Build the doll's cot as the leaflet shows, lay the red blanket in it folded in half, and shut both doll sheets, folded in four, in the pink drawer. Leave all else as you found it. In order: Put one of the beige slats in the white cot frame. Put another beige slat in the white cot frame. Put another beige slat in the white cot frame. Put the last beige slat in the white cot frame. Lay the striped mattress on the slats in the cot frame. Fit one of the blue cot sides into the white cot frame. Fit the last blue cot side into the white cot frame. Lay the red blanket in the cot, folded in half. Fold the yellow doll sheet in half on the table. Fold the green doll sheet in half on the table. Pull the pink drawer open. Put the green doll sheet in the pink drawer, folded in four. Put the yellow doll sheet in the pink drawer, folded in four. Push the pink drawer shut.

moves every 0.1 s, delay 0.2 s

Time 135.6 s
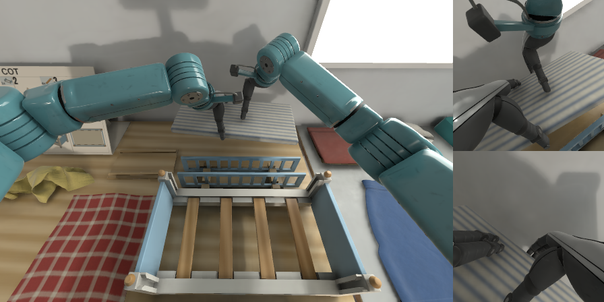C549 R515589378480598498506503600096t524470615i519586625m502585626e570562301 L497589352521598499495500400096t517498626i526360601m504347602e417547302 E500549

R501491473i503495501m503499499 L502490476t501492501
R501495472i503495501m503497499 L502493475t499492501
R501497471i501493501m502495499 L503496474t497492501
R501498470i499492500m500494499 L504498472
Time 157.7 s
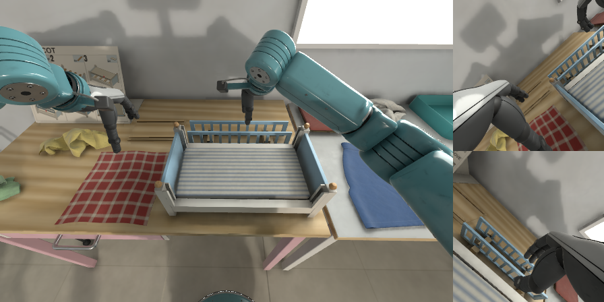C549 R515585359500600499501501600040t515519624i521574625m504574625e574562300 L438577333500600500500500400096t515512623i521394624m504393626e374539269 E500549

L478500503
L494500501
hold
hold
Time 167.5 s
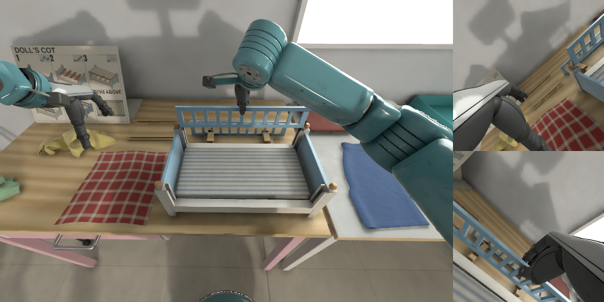C549 R511578357502600508506492600002t516537624i522553626m505555625e573556302 L419577337500600501500501400096t515512623i521394624m504393626e369540259 E500549

R500505500
R500505500
R500505500
R500505500
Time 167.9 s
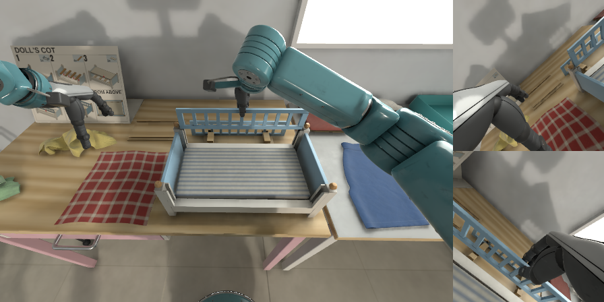C549 R511579357502600508506492600002t516537624i522553626m505555625e573557302 L419577337500600501500501400096t515512623i521394624m504393626e369540259 E500549

R500506500
R500506500
R500506500
R500507500
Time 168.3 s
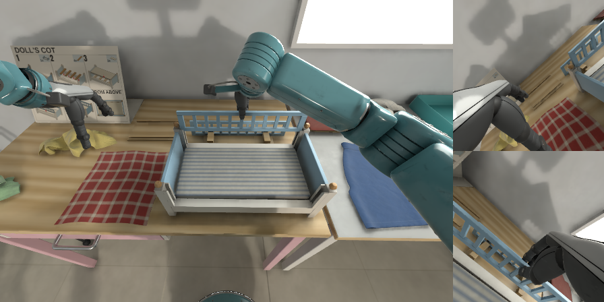C549 R511582357502600507506492600002t516537624i522553626m505555625e573559302 L419577337500600501500501400096t515512623i521394624m504393626e369540259 E500549

R500508500
R500509500
R500510500
R500511500
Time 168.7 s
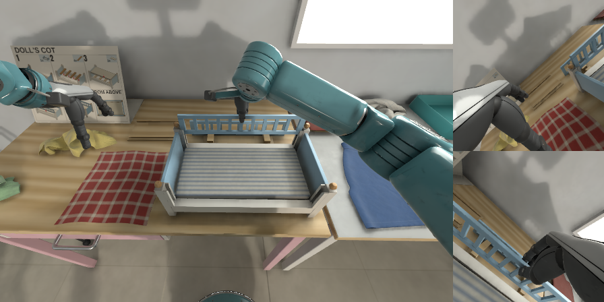C549 R511585357502600507506492600002t516537624i522553626m505555625e573561301 L419577337500600501500501400096t515512623i521394624m504393626e369540259 E500549

R500511500
R500511500e502502499
R500511500
R500510500
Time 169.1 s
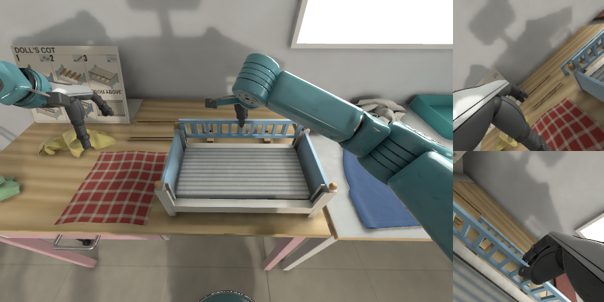C549 R511589357502600507506492600002t516537624i522553626m505555625e574563300 L419577337500600501500501400096t515512623i521394624m504393626e369540259 E500549

R500510499
R500507500
R500502500
Rt504527488i497479489
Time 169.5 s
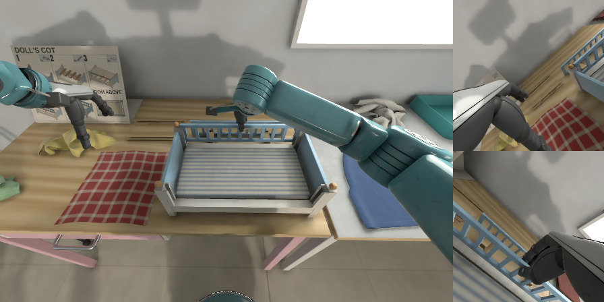C549 R511594357502600507506492600002t516537624i522553626m505555625e574565300 L419577337500600501500501400096t515512623i521394624m504393626e369540259 E500549

hold
hold
R500502500
R500504500
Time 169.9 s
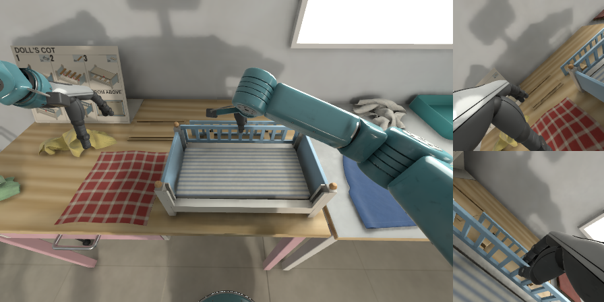C549 R511595357502600507506492600002t515537624i521553625m505555625e574565300 L419577337500600501500501400096t515512623i521394624m504393626e369540259 E500549

R500506500
R500505500
R501505500
R501505500
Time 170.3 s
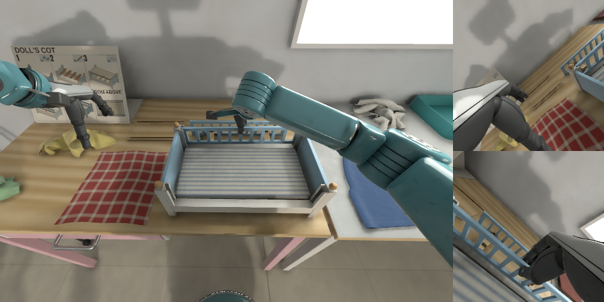C549 R511597357502600508506492600002t515537624i521553625m505555625e574566299 L419577337500600501500501400096t515512623i521394624m504393626e369540259 E500549

R501505500i499480490
R501505500
R500503500
R500503500
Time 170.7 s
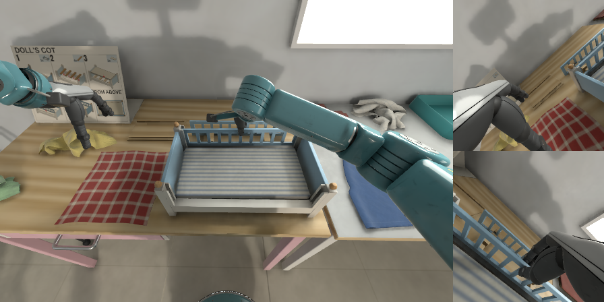C549 R511598357502600507506492600002t515537624i520553625m505554625e575567299 L419577337500600501500501400096t515512623i521394624m504393626e369540259 E500549

hold
hold
R500502500
R500503500
R500504500
R500505500
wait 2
